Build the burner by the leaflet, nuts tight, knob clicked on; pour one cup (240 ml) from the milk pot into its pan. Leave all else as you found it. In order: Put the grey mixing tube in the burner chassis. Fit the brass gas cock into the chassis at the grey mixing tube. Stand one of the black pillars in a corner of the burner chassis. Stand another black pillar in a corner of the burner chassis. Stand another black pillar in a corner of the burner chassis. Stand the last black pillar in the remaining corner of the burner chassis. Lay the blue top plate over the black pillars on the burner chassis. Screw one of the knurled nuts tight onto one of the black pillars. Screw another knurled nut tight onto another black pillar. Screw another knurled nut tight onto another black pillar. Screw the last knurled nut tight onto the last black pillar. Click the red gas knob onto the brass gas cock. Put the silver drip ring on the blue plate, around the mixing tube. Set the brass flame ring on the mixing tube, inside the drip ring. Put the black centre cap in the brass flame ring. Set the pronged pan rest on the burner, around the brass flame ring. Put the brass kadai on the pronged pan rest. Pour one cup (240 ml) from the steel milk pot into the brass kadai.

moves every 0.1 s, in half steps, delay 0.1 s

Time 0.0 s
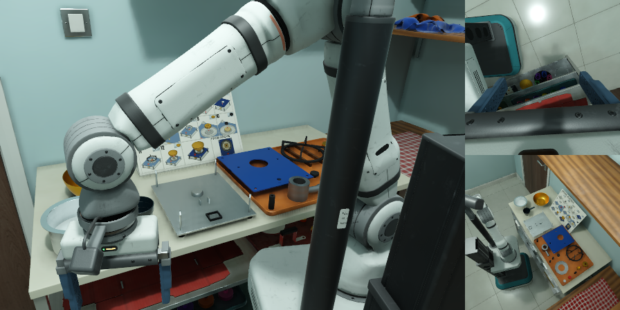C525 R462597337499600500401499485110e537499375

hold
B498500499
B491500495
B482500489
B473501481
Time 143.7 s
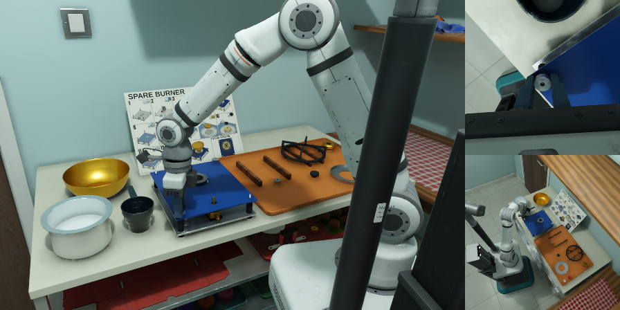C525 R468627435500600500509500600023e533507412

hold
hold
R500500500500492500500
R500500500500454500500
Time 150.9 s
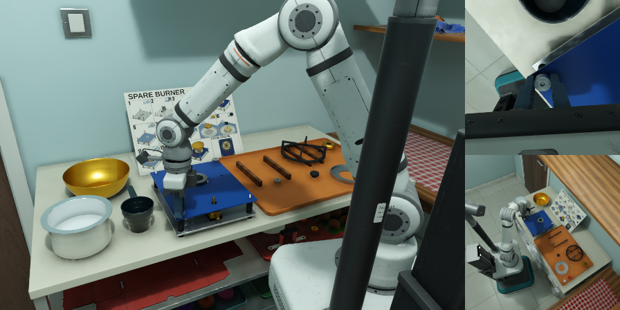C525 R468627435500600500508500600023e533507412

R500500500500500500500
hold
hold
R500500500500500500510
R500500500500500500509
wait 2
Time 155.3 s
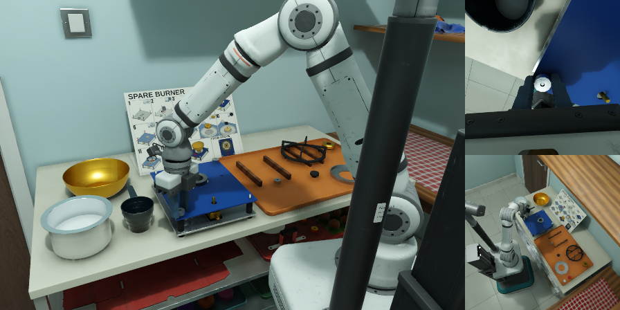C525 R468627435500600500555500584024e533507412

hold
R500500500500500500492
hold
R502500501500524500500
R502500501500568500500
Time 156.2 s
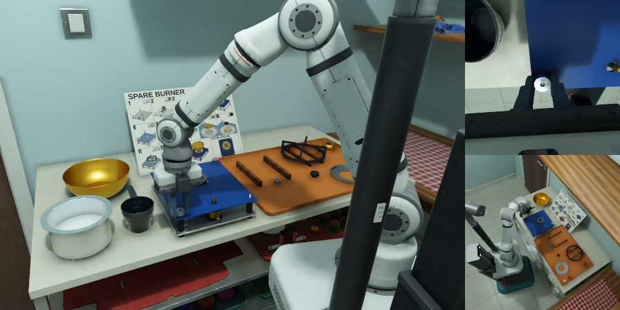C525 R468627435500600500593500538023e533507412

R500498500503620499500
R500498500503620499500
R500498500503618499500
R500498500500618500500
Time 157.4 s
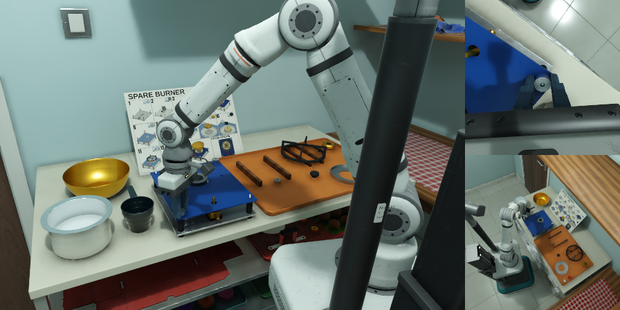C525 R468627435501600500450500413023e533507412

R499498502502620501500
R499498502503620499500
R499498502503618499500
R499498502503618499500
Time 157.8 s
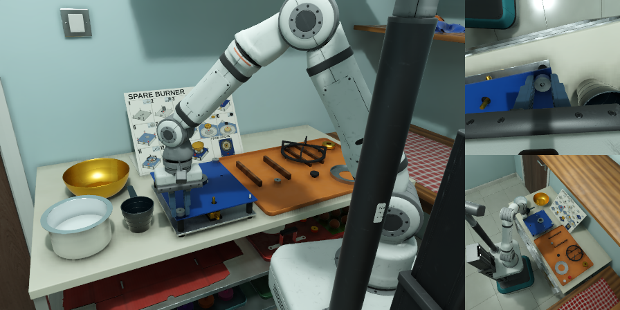C525 R468627434500600499402500479023e533507412

R499498502503618499500
R499498502503618499500
R501498503501620498500
R501498503500620500500
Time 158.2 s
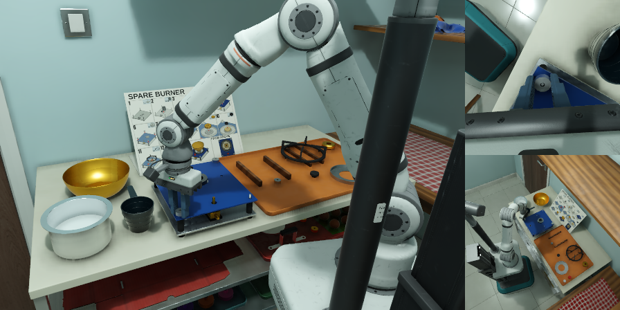C525 R468627434500600500418500557023e533507412

R501498503502620501500
R501498503503618499500
R501498503501594498500
R502498501501550498500
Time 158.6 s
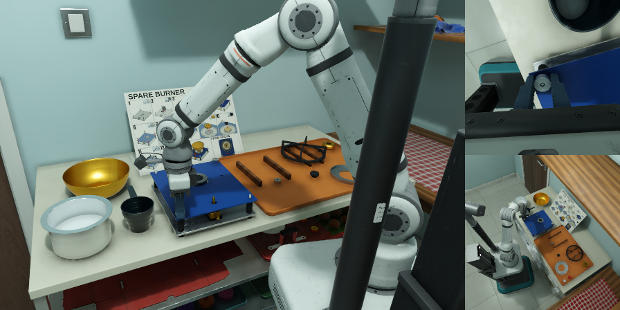C525 R468627435500600500487500599023e533507412

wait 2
R502498501500500500500
hold
R502498501500500500510
R502498501500500500509
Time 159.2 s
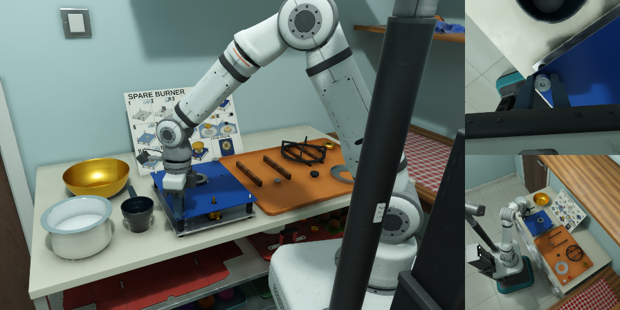C525 R468627435500600500509500600023e533507412

hold
hold
R500500500500492500500
R500500500500454500500
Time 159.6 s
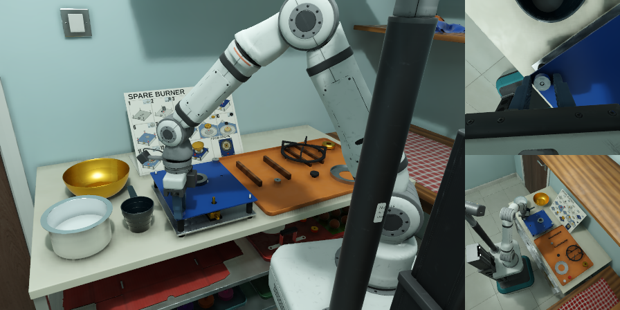C525 R468627435500600500509500600032e533507412

R500500500500412500500
R501500498500386500500
R501500498498382499500
R500500500498382499500
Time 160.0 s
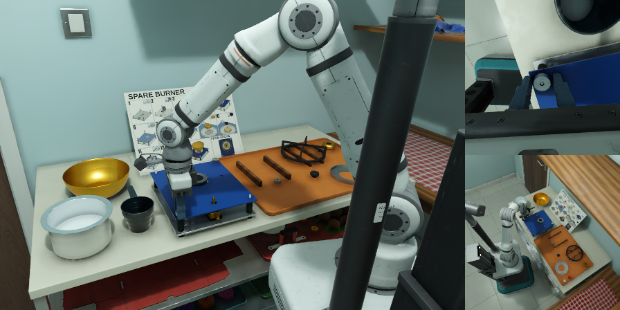C525 R468627435500600500460500592032e533507412

R500500500497382501500
R500500500499382502500
R500498500499382502500
R500498500500382500500
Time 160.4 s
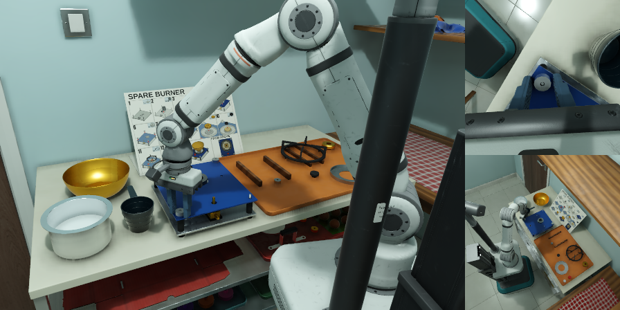C525 R468627435500600500406500533032e533507412

R500500500498382499500
R502500501498382499500
R502500501500382500500
R500500500500382500500
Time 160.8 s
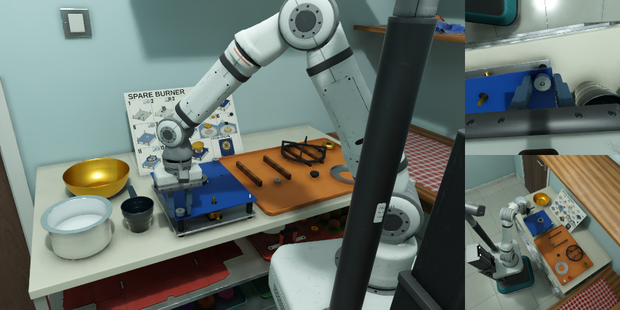C525 R468627435500600500412500453032e533507412

R500500500500380500500
R500500500498380499500
R500498500498390499500
R500498500500428500500
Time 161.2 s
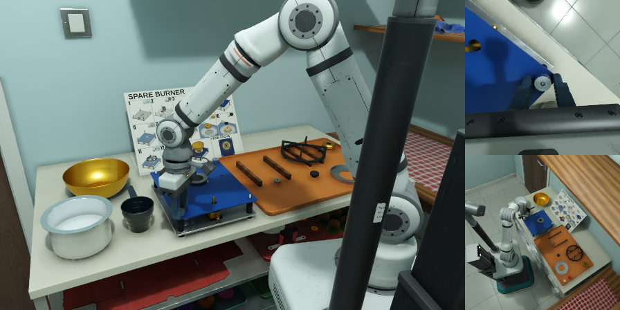C525 R468627435500600500475500403032e533507412

R500500500500470500500
hold
R500500500500500500492
hold
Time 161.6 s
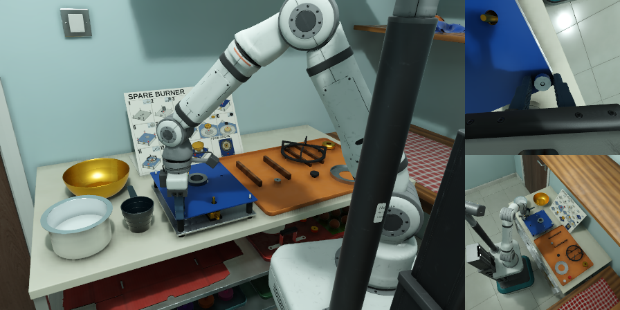C525 R468627435500600500507500400032e533507412

R500500500500500500492
R499500502500500500492
hold
R499500502500500500492
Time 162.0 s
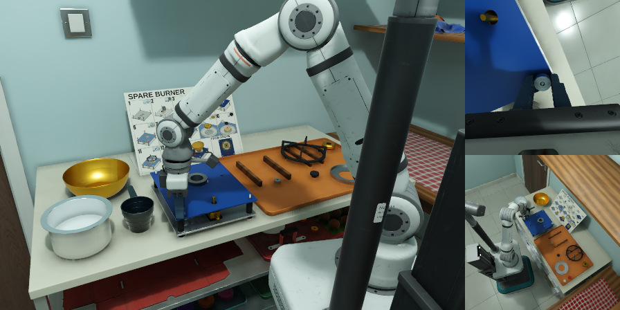C525 R468627435500600500507500400024e533507412

R499500502500508500500
R500500500500546500500
R500500500500590500500
R500500500502614501500
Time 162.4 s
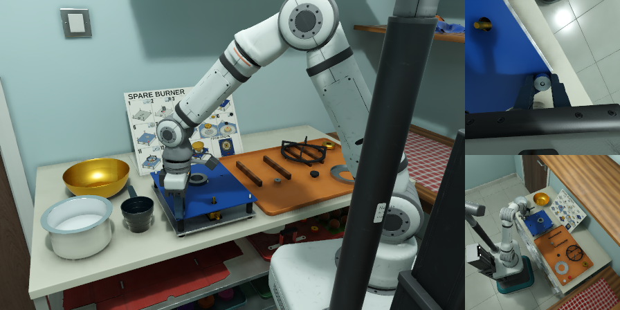C525 R468627435500600500487500401023e533507412

R500500500502618501500
R500500500502618501500
R500500500501618498500
R500500500501618498500
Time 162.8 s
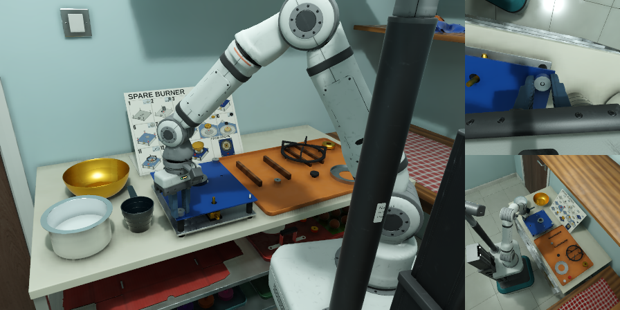C525 R468627435500600500419500442023e533507412

R500500500503618499500
R500498500503618499500
R500498500503618499500
R500498500500620500500
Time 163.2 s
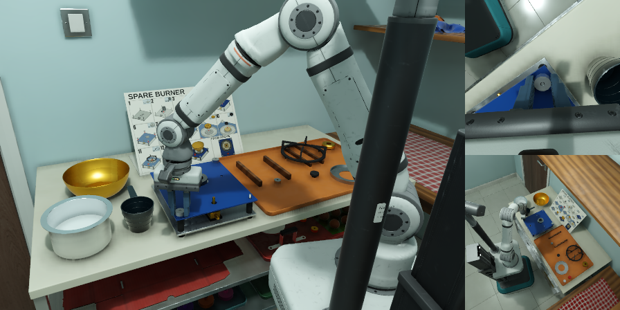C525 R468627435500600500402500519023e533507412

R500500500500620500500
R500500500500622500500
R499500502501622498500
R499500502501620498500
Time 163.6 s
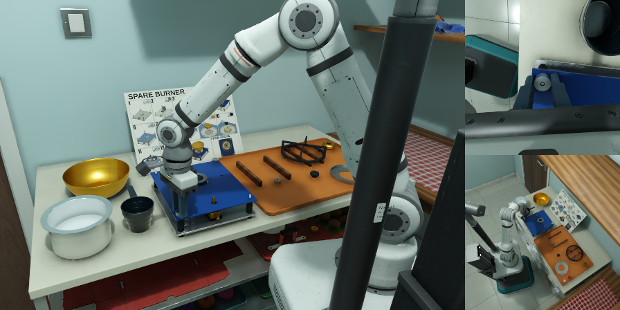C525 R468627435500600500448500585024e533507412

R499500502502612501500
R499500502502576501500
hold
R500498500500508500500
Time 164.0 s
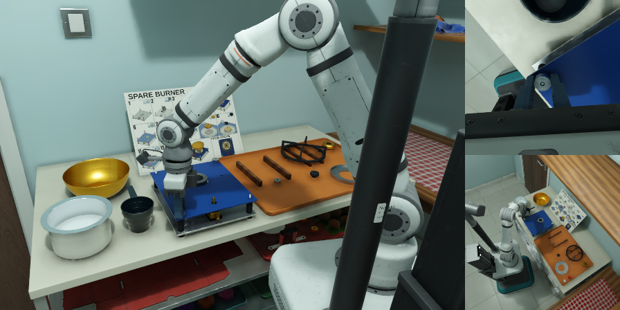C525 R468627435500600500507500600023e533507412

hold
hold
R500498500500500500500
R500498500500500500511
hold
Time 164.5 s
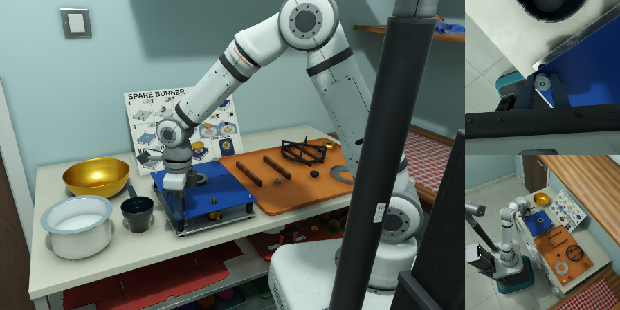C525 R468627435500600500509500600023e533507412

hold
R500500500
hold
hold
R500486500
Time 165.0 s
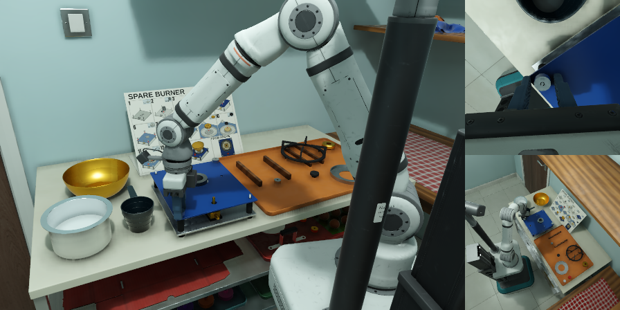C525 R468627435500600500509500600034e533507412

R503470503500498500500
R519450519500486500500
R538442537500470500506
R560458557500454500500
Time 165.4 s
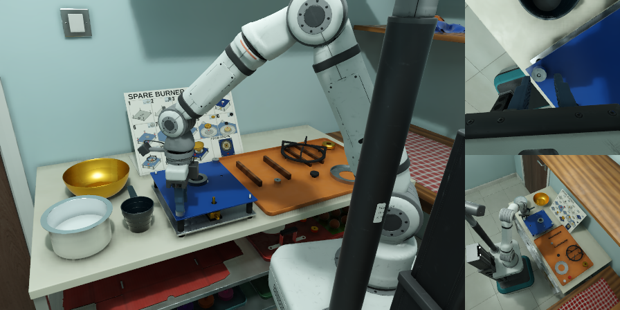C525 R470620437500600500503500600034e537505412

R576482572500442500500
R584502579498436499500
R586504581498434499500
R584504581500434500500
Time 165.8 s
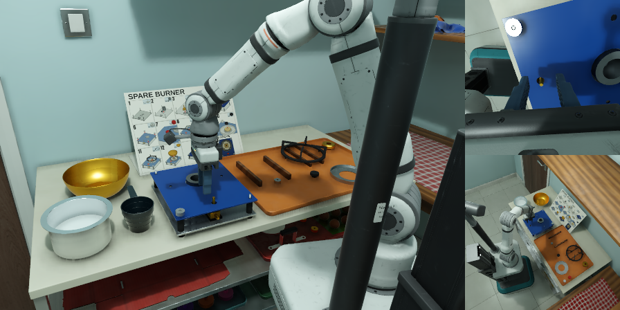C525 R485617452500600499463501593040e547501415

R584504581502434501500
R584504581500432500500
R584504581501432498500
R584504581501434498500
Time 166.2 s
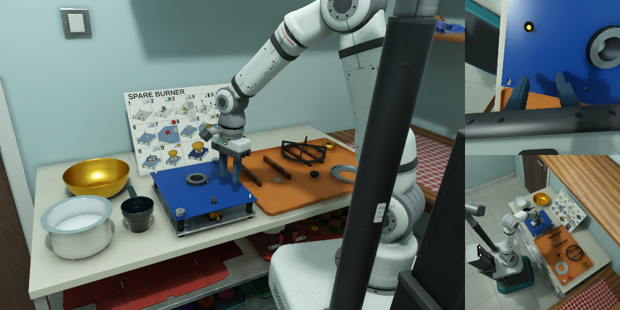C525 R502618468499600499426500567040e554499419

R584506581500434500500
R584510581500434500500
R584514581500434500500
R584518581502432501500
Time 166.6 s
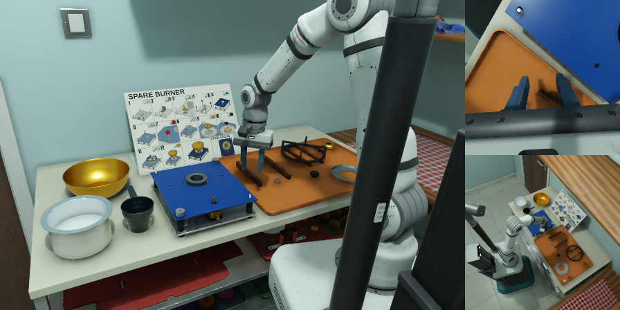C525 R519619484500600499404500527040e559500426

R582520580502434501500
R579522577501436498500
R571520570501442498500
R553516553501456498500
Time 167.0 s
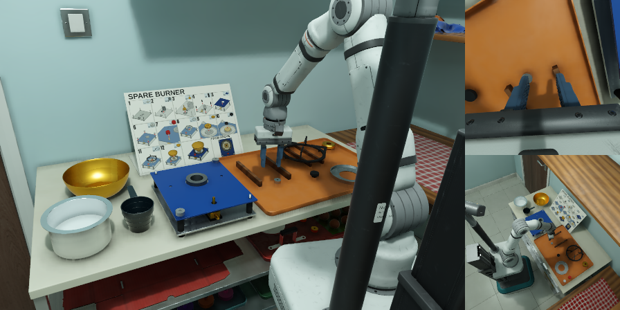C525 R536623500500600499402500482040e563503435

R535508534502472501500
R516504514500486500500
hold
R500500500501498498500
